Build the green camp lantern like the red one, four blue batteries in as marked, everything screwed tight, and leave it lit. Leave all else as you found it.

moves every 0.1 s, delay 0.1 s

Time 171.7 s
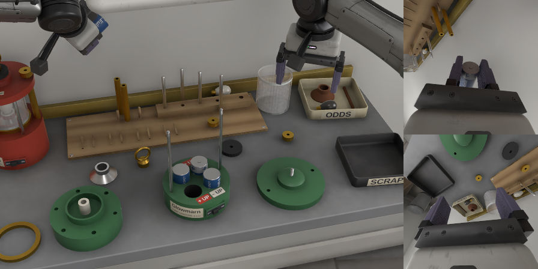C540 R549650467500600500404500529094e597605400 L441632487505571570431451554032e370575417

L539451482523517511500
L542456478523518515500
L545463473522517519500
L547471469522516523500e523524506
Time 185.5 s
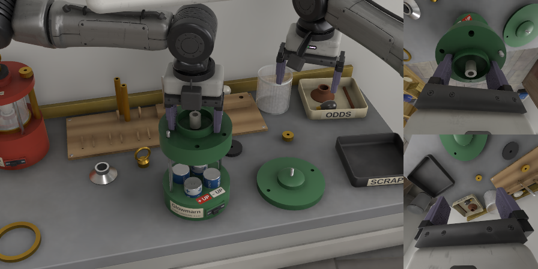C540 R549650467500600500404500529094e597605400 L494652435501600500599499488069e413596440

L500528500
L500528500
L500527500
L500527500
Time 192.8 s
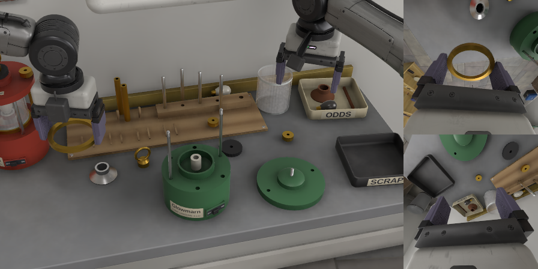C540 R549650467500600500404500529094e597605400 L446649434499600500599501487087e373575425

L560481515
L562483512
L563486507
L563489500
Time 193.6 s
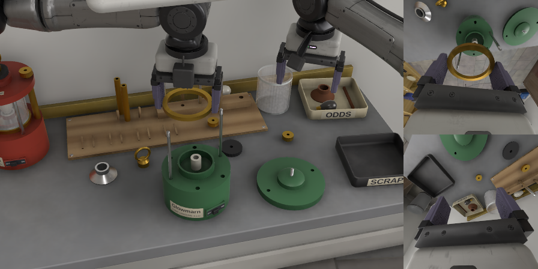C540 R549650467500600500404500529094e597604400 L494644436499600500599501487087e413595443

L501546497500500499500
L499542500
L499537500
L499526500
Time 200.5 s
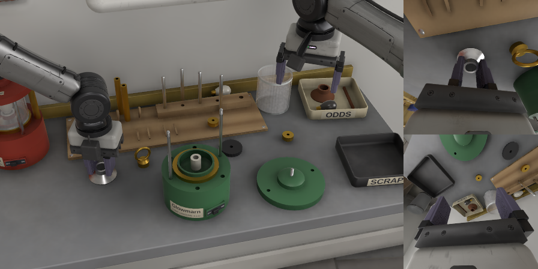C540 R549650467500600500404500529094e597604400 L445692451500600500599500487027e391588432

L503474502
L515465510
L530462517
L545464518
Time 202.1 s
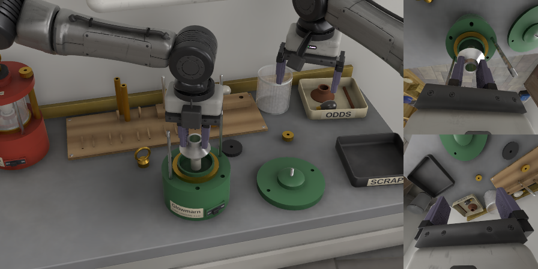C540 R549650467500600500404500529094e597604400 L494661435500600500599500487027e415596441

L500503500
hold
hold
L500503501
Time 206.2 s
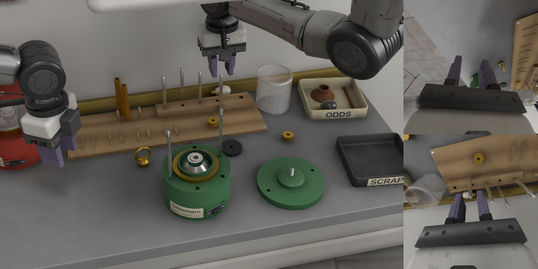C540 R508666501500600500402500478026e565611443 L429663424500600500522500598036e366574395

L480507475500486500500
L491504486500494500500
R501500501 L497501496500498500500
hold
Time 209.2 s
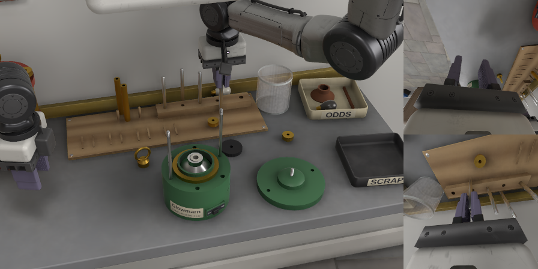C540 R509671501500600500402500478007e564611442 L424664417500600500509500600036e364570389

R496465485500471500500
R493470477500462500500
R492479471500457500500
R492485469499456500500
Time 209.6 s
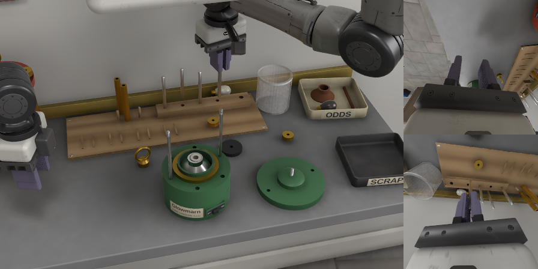C540 R507657494500600501420500439006e573610444 L424664418500600500509500600036e364570389

R492488469499456500500
R491489471500456500500
R491490471500456500500
R492490472500456500500
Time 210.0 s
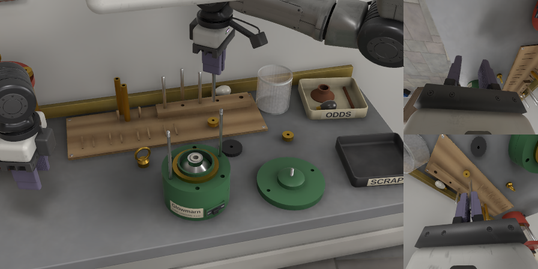C540 R503652481499600500474500404006e578607449 L424664417500600500509500600036e364570389

R492490472500456500500
R493490472500457500500
R492491471499457500500
R492491470499456500500
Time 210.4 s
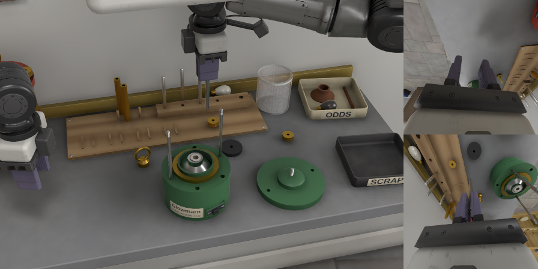C540 R499648469499600500537500407006e580604455 L424665417500600500509500600036e364570389

R491491469500456500500
R490493466500457500500
R490498465500459500500
R492509473499466500500
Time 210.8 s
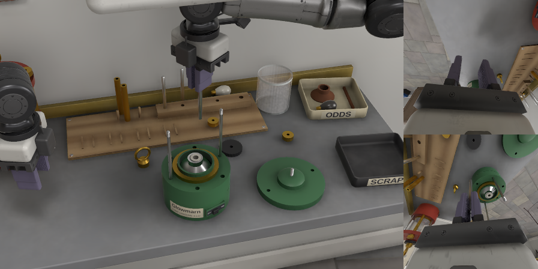C540 R495645455500600500585500448006e576602462 L424665417500600500509500600036e364570389

R496519484499476500500
R498521494500488500500
R500516499
R500509500
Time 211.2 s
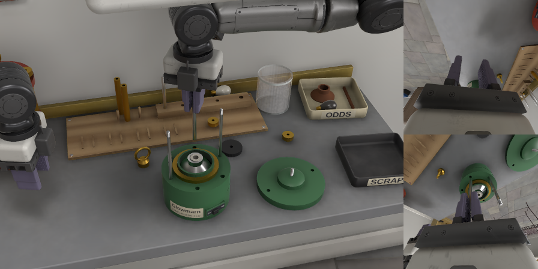C540 R494652449500600500597500476006e574602462 L424665417500600500509500600036e364570389

hold
hold
hold
R500503500
R500506500
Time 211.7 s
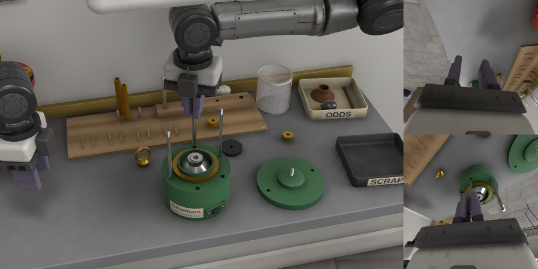C540 R494653449500600500597500475006e574602462 L424664417500600500509500600036e364570389

R500507500
R500506500
hold
R500501500
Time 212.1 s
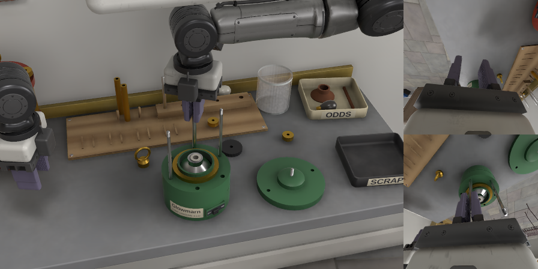C540 R494656449500600500597500475006e574602461 L424664417500600500509500600036e364570389

hold
hold
R500503500
R500506500
hold
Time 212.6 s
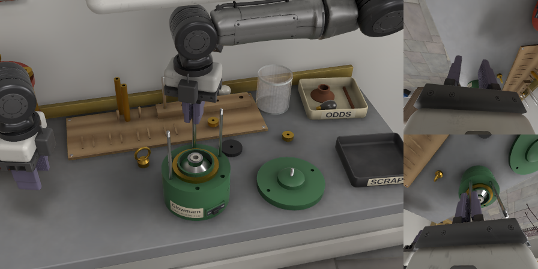C540 R494658449500600500597500475006e574602461 L424664417500600500509500600036e364570389

hold
hold
R499500500500500500509
hold
R500500500
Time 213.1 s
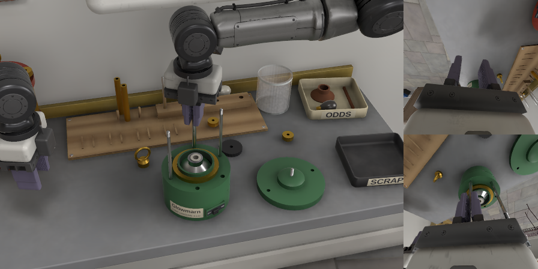C540 R494658449500600500597500475011e574603461 L424664417500600500509500600036e364570389

hold
hold
hold
R500487500
R502474501500499500540
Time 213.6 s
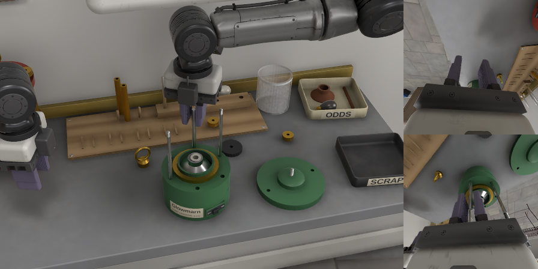C540 R494658449500600500597500475015e574602461 L424664417500600500509500600036e364570389

R510468508504498501540
R520471516508497501540
R531488529514495502540
R535507542518493503532
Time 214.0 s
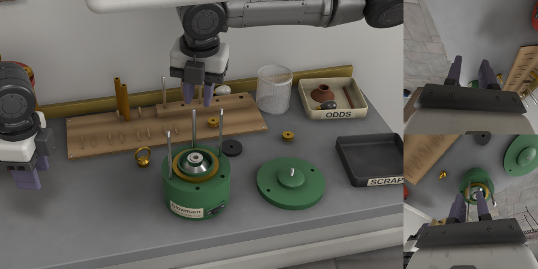C540 R499645454498600508598503479034e583597466 L424664417500600500509500600036e364570389

R534519549522491502500
R528522553524491501500
R521524555525490501500
R515524558526490501500
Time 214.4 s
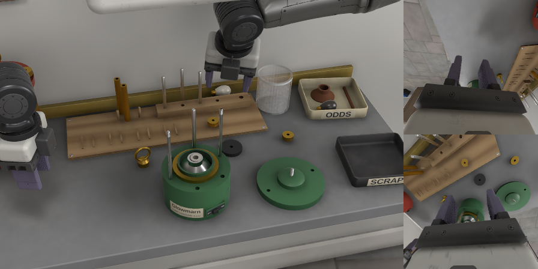C540 R513653475493592539599510493061e595590469 L424664417500600500509500600036e364570389

R508524558527491500500
R502523558527492499500
R494524557526493498500
R489525556524494498500e468511504
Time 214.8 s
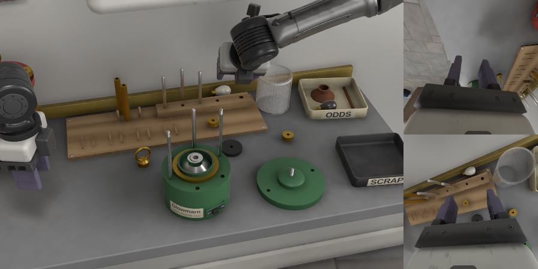C540 R516663500487571569599508511061e592591470 L424664417500600500509500600036e364570389

R483529550521495498500e458514502
R481533541518496498500e451518497
R486533523512498499500e457517491
R494528507
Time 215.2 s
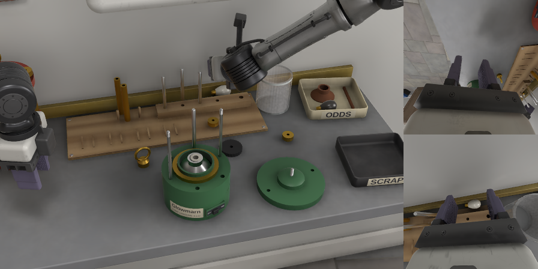C540 R510676519483549586598500519061e574597470 L424665418500600500509500600036e364570389

R499517500501500500500
R499507499
R499501500
hold
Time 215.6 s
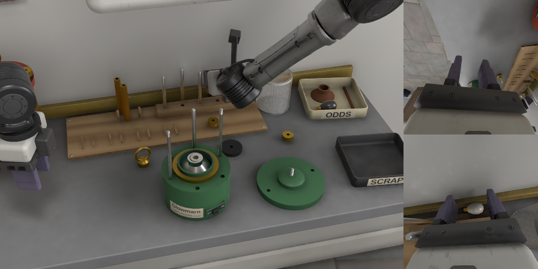C540 R509682520483546587598500519061e570599468 L424665417500600500509500600036e364570389

hold
hold
R500507500
R500515500
R499517500
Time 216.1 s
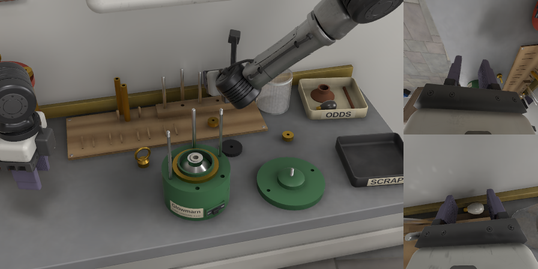C540 R509684520483547587598500519061e567600466 L424665418500600500509500600036e364570389

R500514500
R501508500
hold
hold
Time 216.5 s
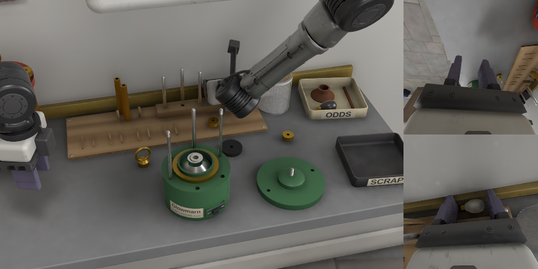C540 R509689520483547587598500519061e563602465 L424664417500600500509500600036e364570389

R500500500500500500483
L500500500
hold
hold
hold
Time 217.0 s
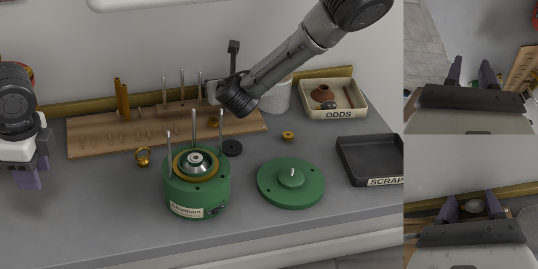C540 R509689520483547587598500519048e563602465 L424665417500600500509500600036e364570389

hold
hold
R500500500500500500495
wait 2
R500489500
R502478497
R509477487495500499500
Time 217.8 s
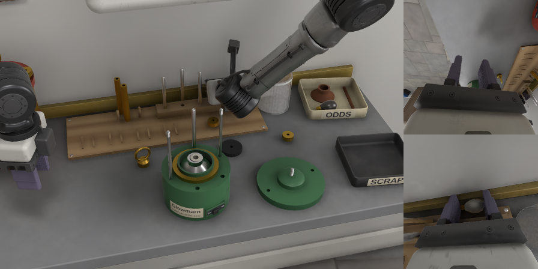C540 R509685520483547587598500519047e568600466 L424664417500600500509500600036e364570389

R516482473490499498500
R522490460485499497500e542487504
R525498455483499497500
R521507461485499497500
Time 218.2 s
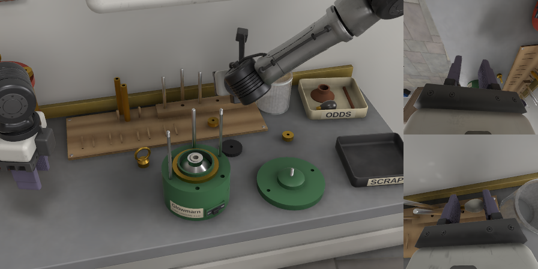C540 R516679507484561578598500520047e585595468 L424665417500600500509500600036e364570389

R515514471489499498500
R507517485
R503517495498500499500
R500510499
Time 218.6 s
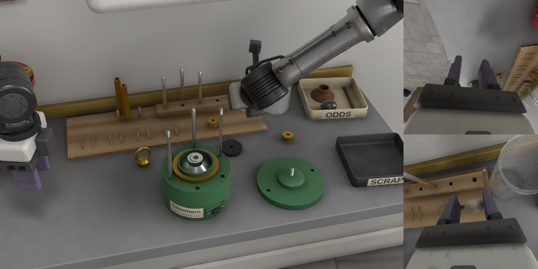C540 R521685497485571569598500521047e587596465 L424664417500600500509500600036e364570389

hold
hold
hold
R500506501
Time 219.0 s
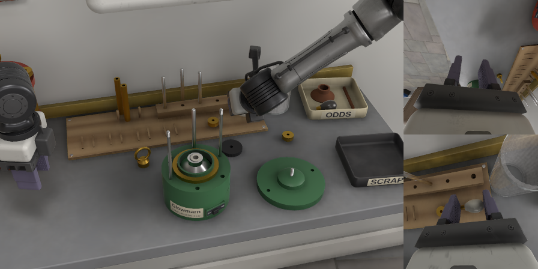C540 R521686497485571569598500521047e587597465 L424664417500600500509500600036e364570389

R500510501
R500507499
R500502499
hold
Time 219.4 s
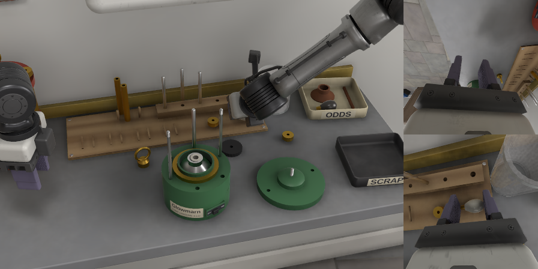C540 R521689497485571569598500521047e585598464 L424664417500600500509500600036e364570389

hold
R500500501500500500516
hold
hold
hold
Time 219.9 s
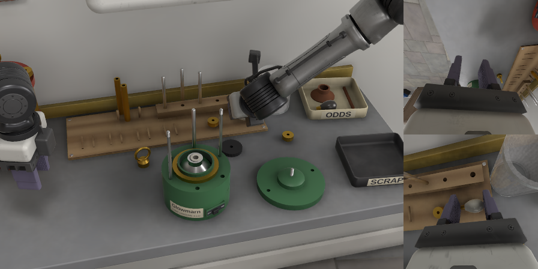C540 R521689497485571569598500521047e585598464 L424664418500600500509500600036e364570389

hold
hold
hold
hold
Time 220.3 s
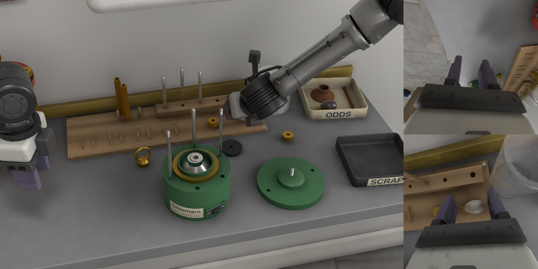C540 R521689497485571569598500521063e585598464 L424664418500600500509500600036e364570389

hold
R500488499
R500478499498502502481
R502482500491511509500
R502492499483521515500
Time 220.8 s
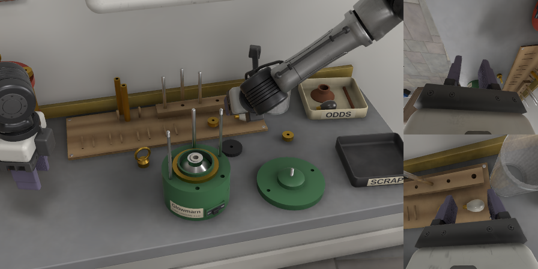C540 R521683497485572567598503518063e590595465 L424664418500600500509500600036e364570389

R501497498479526517500e509495502
R502498498478528517500
R503498499478529515500
R503499497478530513500
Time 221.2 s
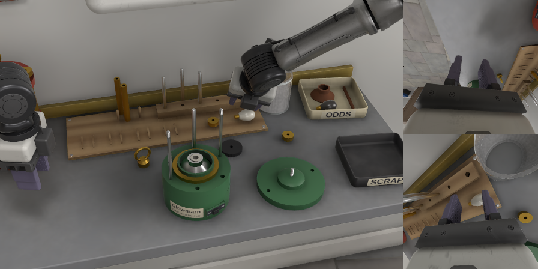C540 R522682496488587548593527475044e594593465 L424664418500600500509500600036e364570389

R502499497479531511500
R503498497480532508500
R503498498480533506500
R503498498480533504500
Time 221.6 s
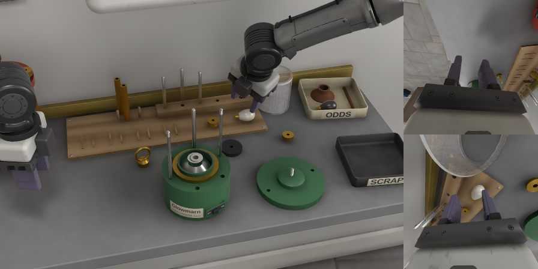C540 R524681495491596525566524429044e594593464 L424664417500600500509500600036e364570389

R503498497480533502500
R504500497482531501500
R502508498488521500500
R501516499494510499500
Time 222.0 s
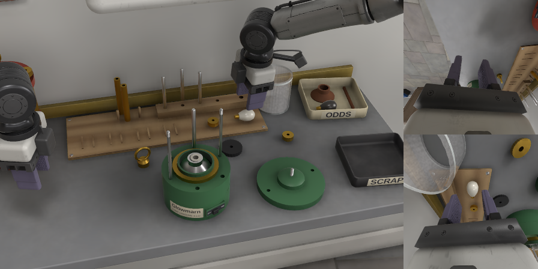C540 R525681494494600501525503403044e592595464 L424664418500600500509500600036e364570389

R499512500
hold
hold
R501500500
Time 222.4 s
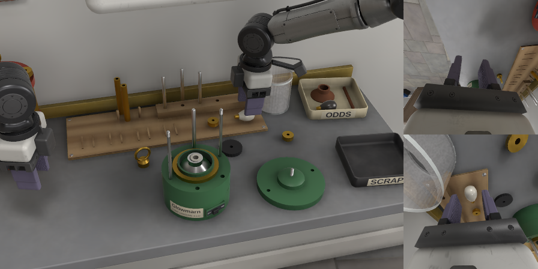C540 R525685494494600499521500402044e590596463 L424664418500600500509500600036e364570389

R500502500
R501508500501501498500
R501515500501502496500
R500518500
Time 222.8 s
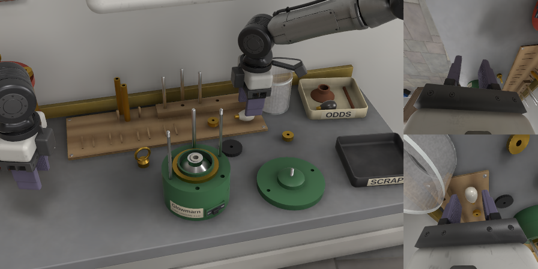C540 R525687494496600499520500402044e587597463 L424665418500600500509500600036e364570389

R500516500
R501510500501500499500
hold
R499500500500500500500
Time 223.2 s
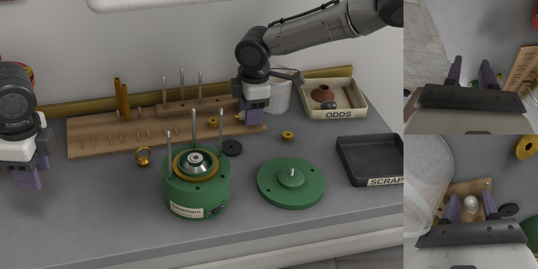C540 R525693494499600500519500402044e584599462 L424665417500600500509500600036e364570389

R500500501500500500480
R500500501
hold
hold
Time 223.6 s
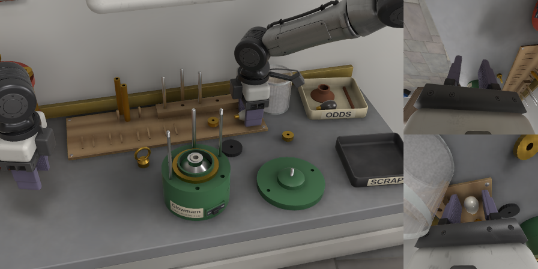C540 R525693494499600500519500402042e584599462 L424664418500600500509500600036e364570389

hold
hold
hold
hold
R501486499501499501497
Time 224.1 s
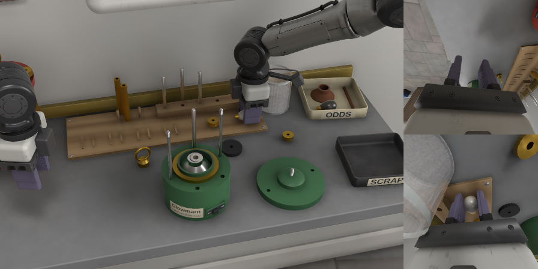C540 R525693494499600500519500402026e584599462 L424664417500600500509500600036e364570389

R504472497503496501497
R517461490509489503497
R528458479516482505497
R533460466521476504497
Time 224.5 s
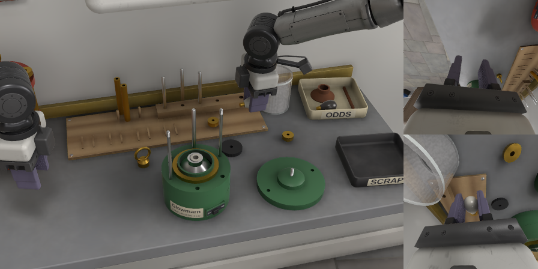C540 R531678490494599513533514407026e601592460 L424664418500600500509500600036e364570389

R529463459524473503500
R520467454527472502500
R513470452529472500500
R503473450530473497500e521494468
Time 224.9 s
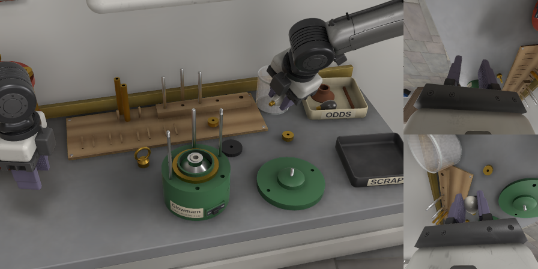C540 R541664471481588544565545439026e621584446 L424665417500600500509500600036e364570389

R495475451531475495500
R486478452532477493500
R478481453533479491500
R468484456535481489500
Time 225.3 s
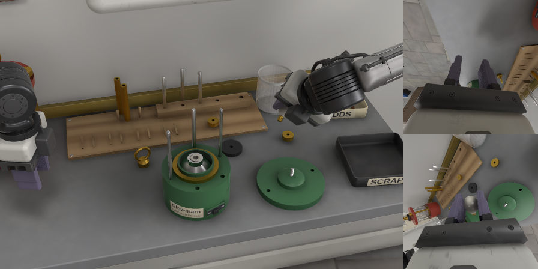C540 R536654452469564570583554488026e622588434 L424665417500600500509500600036e364570389

R459486460535483487500
R451489466535486486500e454537477
R444492474535489485500e445536482
R438497485534492485500e438534485
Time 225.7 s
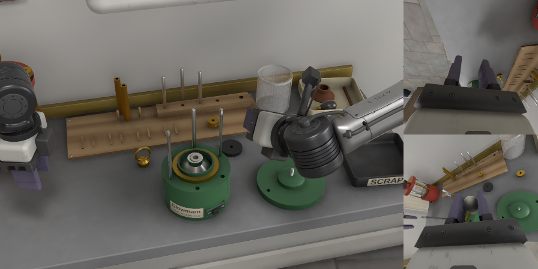C540 R516649437462530588591530529026e603603424 L424665417500600500509500600036e364570389

R438503494530495487500e436528489
R451513501524497489500e444521494
R468520505516498492500
R485521505508499496500
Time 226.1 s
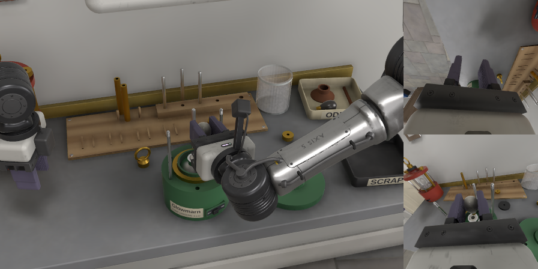C540 R495654437460503592592501540026e580612420 L424664417500600500509500600036e364570389

R496518502
R501511500
hold
hold
